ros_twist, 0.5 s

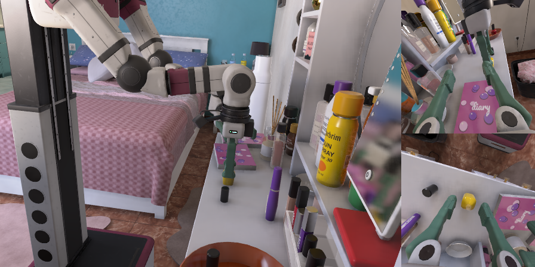R 500 -199 49, 0 0 -100, -1 100 0, 48. L 519 -74 88, 36 -92 -14, -93 -35 -10, 58. Camera 503 -870 375, -11 93 -35, 99 14 6

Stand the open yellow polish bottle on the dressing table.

right_twist: {linear: {x: -0.064, y: -0.041, z: 0.101}, angular: {x: -0.09, y: -0.25, z: 0.00}}
right_gripper: {position: 0.048}
left_twist: {linear: {x: -0.052, y: 0.074, z: 0.033}, angular: {x: 0.00, y: 0.00, z: 0.00}}
left_gripper: {position: 0.058}
